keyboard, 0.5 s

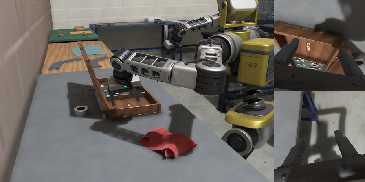R 178 352 1594, -28 84 46, 85 0 53, 64. L -52 375 946, 0 87 48, -98 10 -17, 85. Base. Camera 470, -1 34 94, 100 2 0

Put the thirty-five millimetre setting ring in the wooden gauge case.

L> a77 f2 s57 i7 e8 j1
